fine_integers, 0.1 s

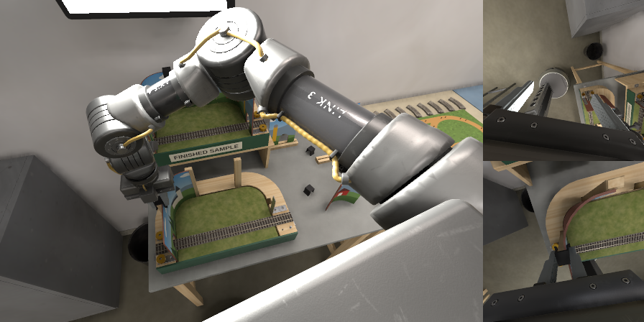R 480 56 206, 0 0 -100, -15 -99 0, 23. L 330 400 498, 0 -1 -100, 82 -57 0, 110. Base. Head -23 52. Camera 119 -29 766, 57 -24 -79, -39 -92 0
47978,5607,20639,-31310,2374,19,2252,33019,40036,49770,27813,14495,-21,11000,0,0,0,-4026,9069

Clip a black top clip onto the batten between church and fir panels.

47995,5634,20524,-31329,2379,37,3752,33073,40046,49751,27808,14492,-13,11000,-1,0,-1,-4012,9069
